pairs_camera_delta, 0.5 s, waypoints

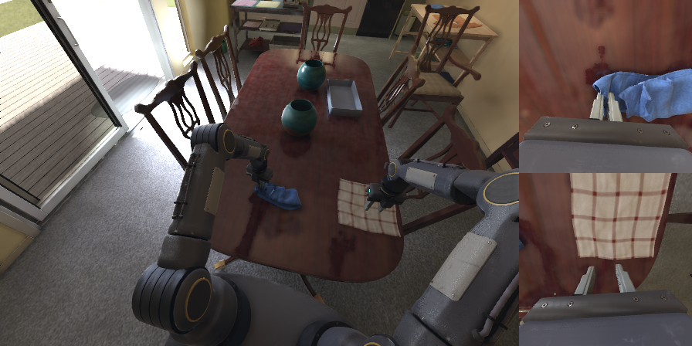R 431 132 796, 0 62 78, 99 12 -10, 38. L 4 58 1001, 4 64 77, 87 35 -34, 7. Base. Camera 1576, 0 -63 -78

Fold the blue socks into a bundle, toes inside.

R: position x=+0 y=+0 z=+0 | L: position x=+8 y=-14 z=-26 rotation rx=+1.0 ry=-1.6 rz=+1.3 grip=+1 | base forward=+0 left=+0 turn_left=+0.0
